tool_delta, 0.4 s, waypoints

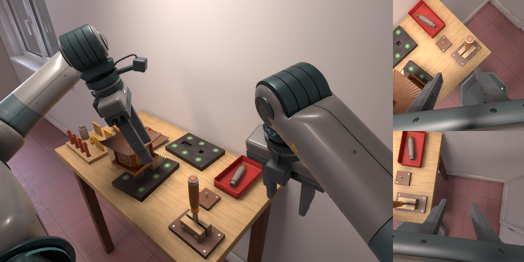R 165 380 345, 20 95 23, 74 0 -67, 55. L -138 356 498, 30 95 6, 21 0 -98, 74. Camera 660, -2 53 85, 100 4 0

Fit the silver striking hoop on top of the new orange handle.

R500501500 L487493490499499503501
